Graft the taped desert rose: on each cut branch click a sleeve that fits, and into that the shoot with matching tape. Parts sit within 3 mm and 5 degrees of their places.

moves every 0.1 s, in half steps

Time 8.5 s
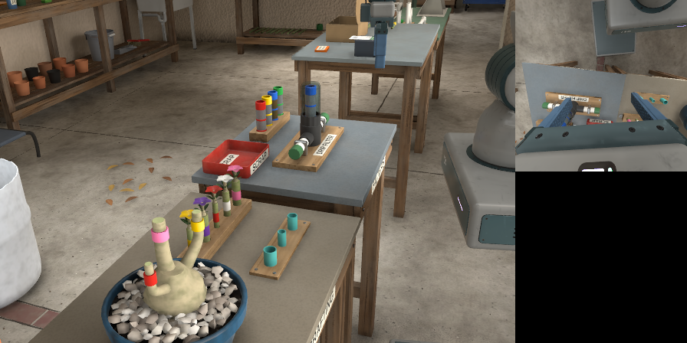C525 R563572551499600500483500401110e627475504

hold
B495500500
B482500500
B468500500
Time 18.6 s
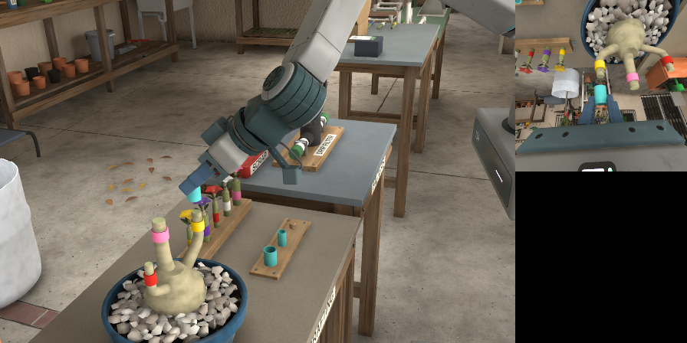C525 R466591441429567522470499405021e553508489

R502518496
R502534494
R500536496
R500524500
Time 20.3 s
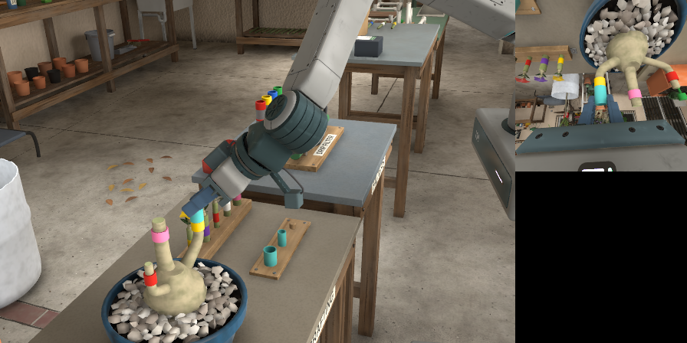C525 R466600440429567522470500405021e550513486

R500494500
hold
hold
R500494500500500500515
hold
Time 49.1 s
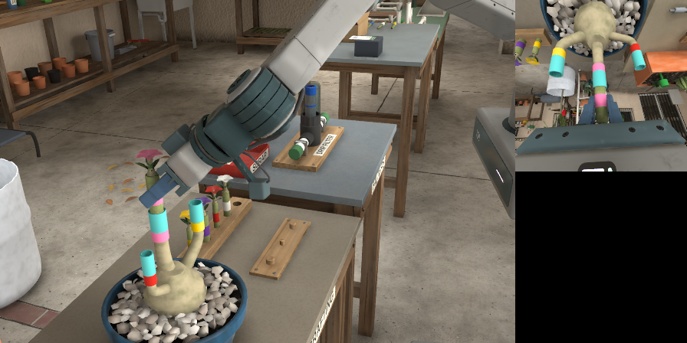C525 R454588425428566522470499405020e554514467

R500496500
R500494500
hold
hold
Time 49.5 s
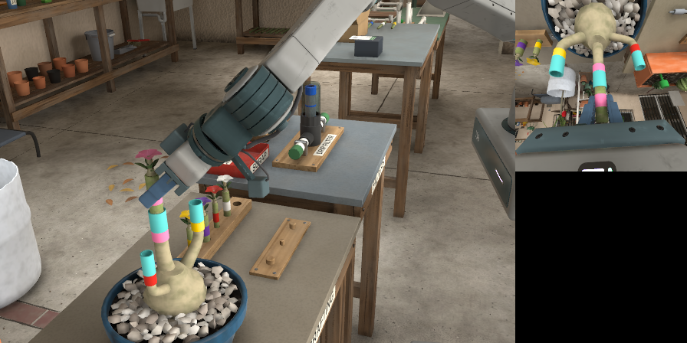C525 R454588425429567522470500405020e554514467

R500494500500500498515
hold
hold
hold
R508494499
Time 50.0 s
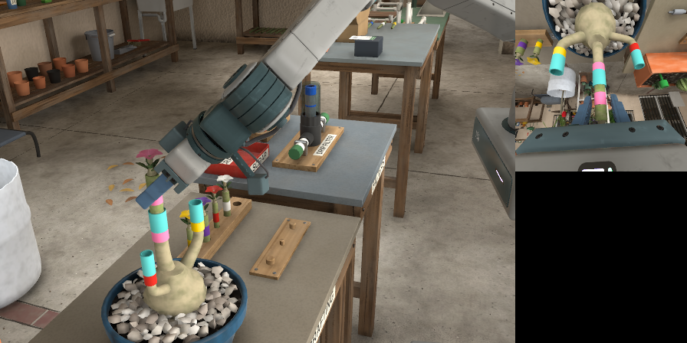C525 R454587425429567522470500405035e554513467

R523480494
R537472493
R548474496
R561490511
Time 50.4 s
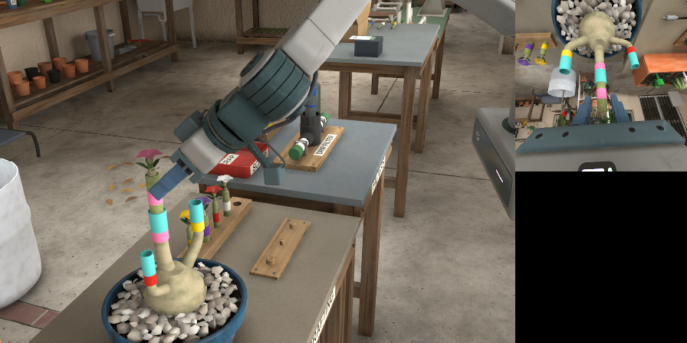C525 R461582424429567522470500404035e558507468

R572510530
R573532548
R561550563500502500500
R545562572
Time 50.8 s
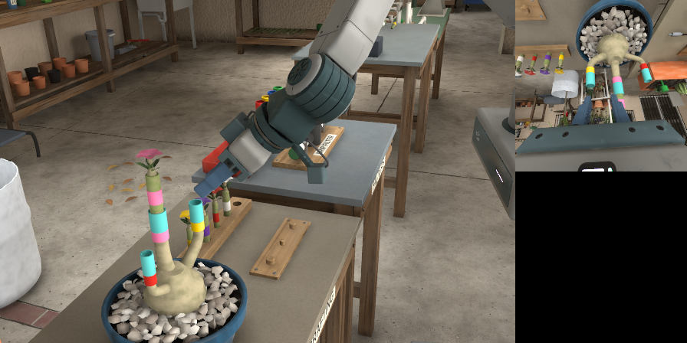C525 R475588433429567522470500405035e564497472

R530570577
R518572576500500500500
R508574575
R498576574
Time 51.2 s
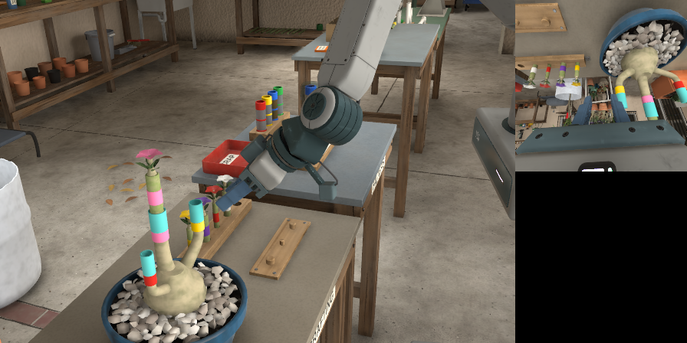C525 R479603448429567522470500405035e561498477

R490578575
R482576573
R473576570
R463574565e459560535
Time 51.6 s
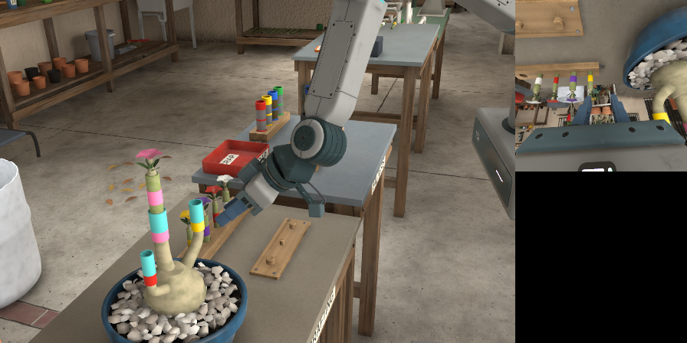C525 R477618462429567522470500405035e554507482

R455572561e461564537
R452560551
R453546537
R464528521
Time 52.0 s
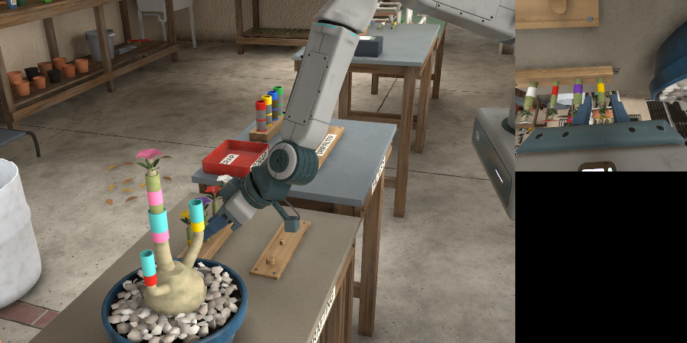C525 R466633475429567523470500405035e547520488

R481514511
R494504502
hold
R500500500
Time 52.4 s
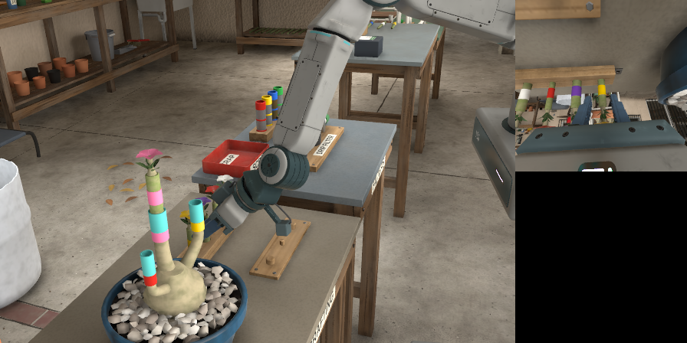C525 R463635476429567523470500405035e546523488

hold
hold
R486516503500500500495
R472534504
R465538507
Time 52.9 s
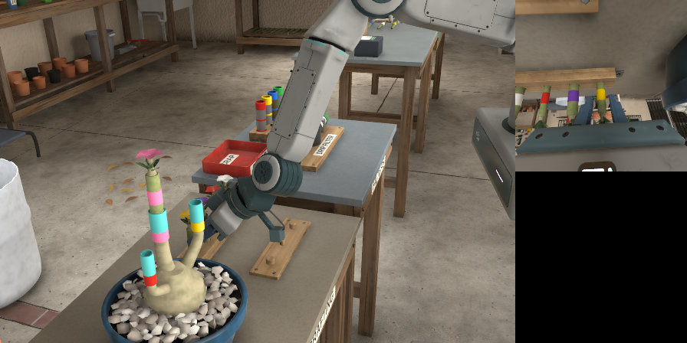C525 R460638477429567523470500405030e544527488

R469530508
R484516505
R496506502
hold
hold
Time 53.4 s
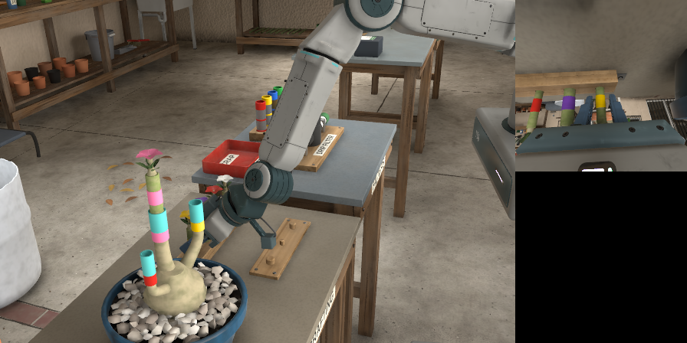C525 R456642478429567523470500405030e543532488

hold
R500500500500500500470
hold
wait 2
R500496500
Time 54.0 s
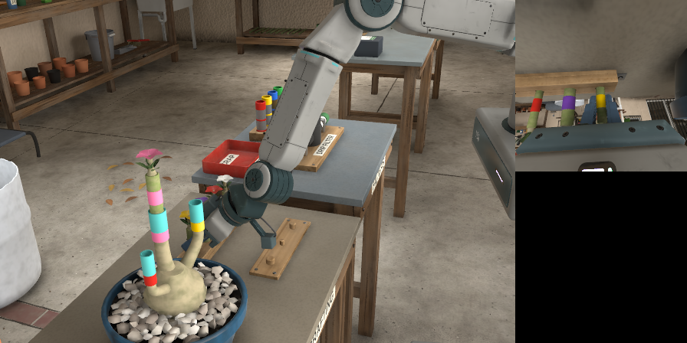C525 R456642478429567523470500405016e543532488

R500478500
R500458498
R507450492
R513448481
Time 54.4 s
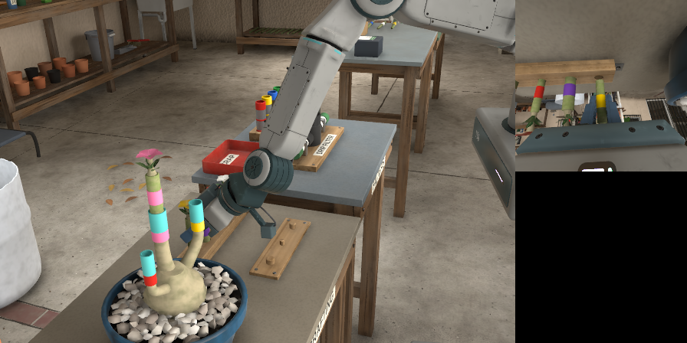C525 R456635477429567523470500405016e545526488

R525434468
R531418456e531430486
R536406453
R532404452
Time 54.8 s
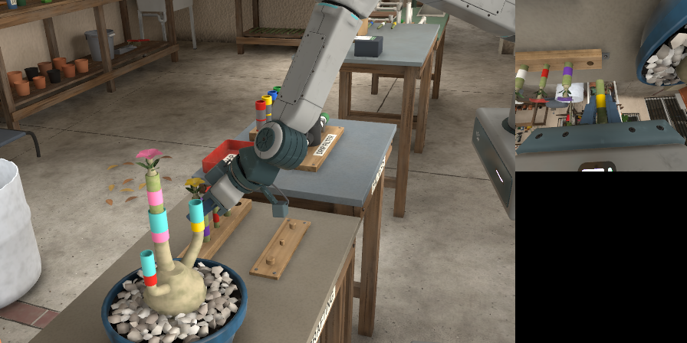C525 R463619469429567522470500405016e551512485

R528402452
R522400453
R514400453
R506402448
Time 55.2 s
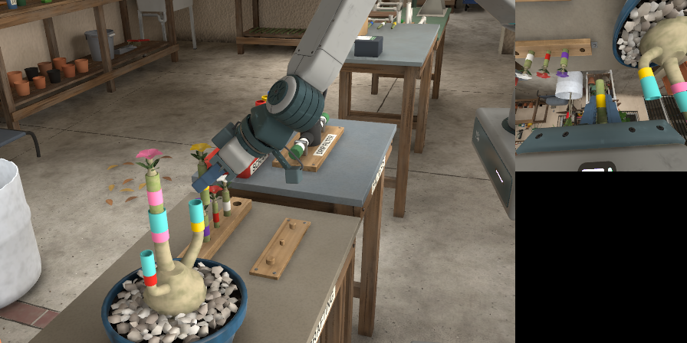C525 R467600460429567522470500405016e561497481

R499416438
R491436431
R489466431
R491490437
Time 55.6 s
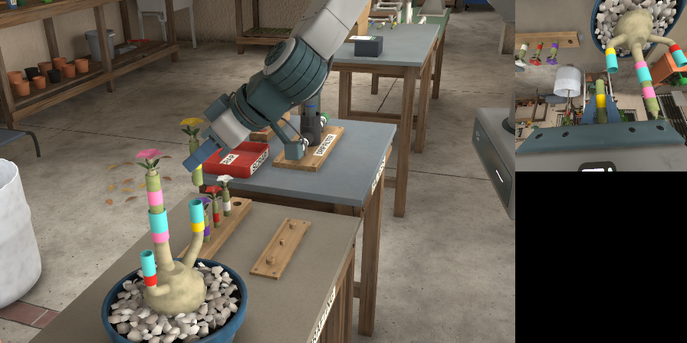C525 R467584445429567522470500405016e564495477

R493506461
R497514488
R500512502
R502506502
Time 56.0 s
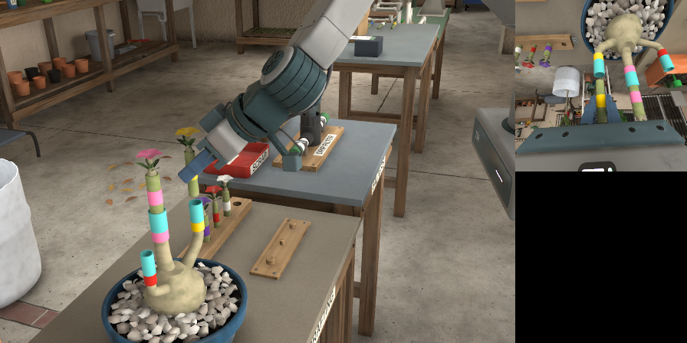C525 R466586440429567522470500405016e563497474

R500502500
hold
hold
hold
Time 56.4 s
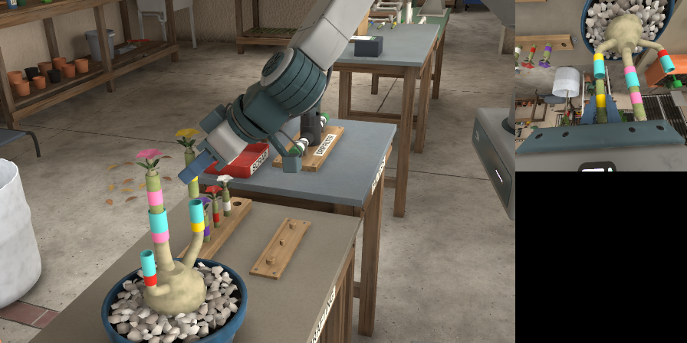C525 R466586440429567522470500405016e563498474

R500506500
R500514498
R500518498
R502518500
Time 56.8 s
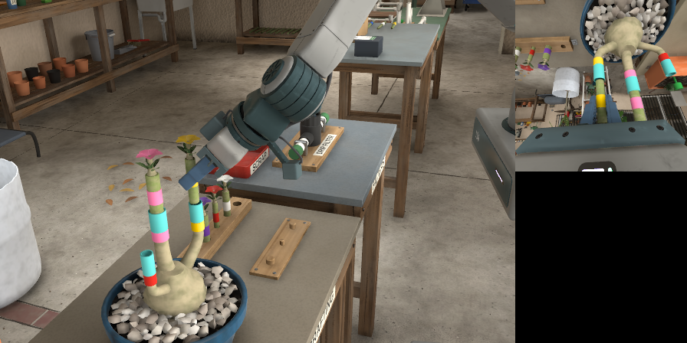C525 R466589439429567522470500405016e562499473

R502522502
R500528500
R498530500
R500528500
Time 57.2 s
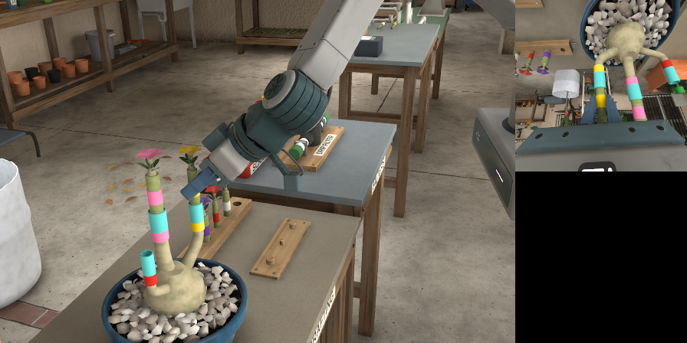C525 R466593439429566522470500405016e560501472

R500528502
R498530502
hold
hold
hold
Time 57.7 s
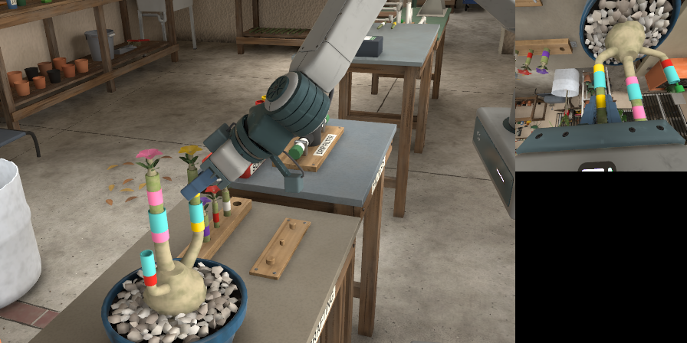C525 R466593439428565522470499405016e560501471

R500512500
R500500500
R500496500
hold
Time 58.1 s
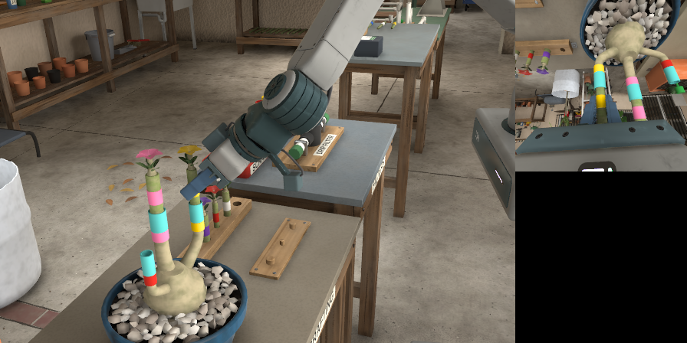C525 R466593439429566522470500405016e561501472

hold
R500496502500500498515
hold
hold
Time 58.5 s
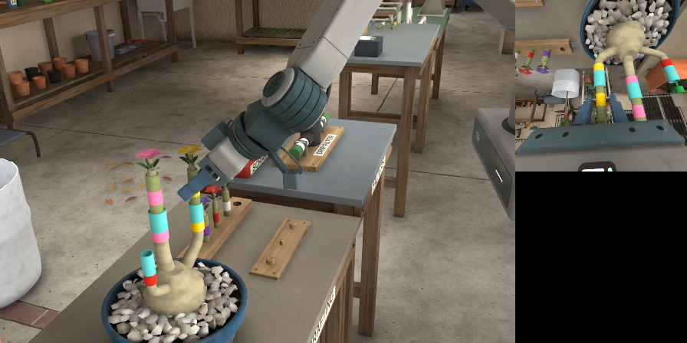C525 R466592440429567522470500405031e561501472

R502500500
R508494497
R521480494
R537472495
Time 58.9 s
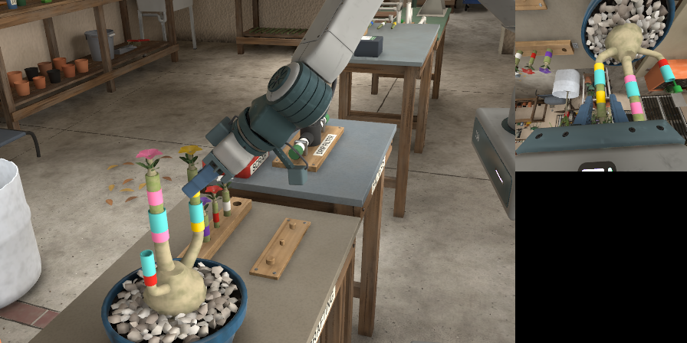C525 R468591439429567522470500405031e562499472

R550476500
R559492515
R565512537
R560532559
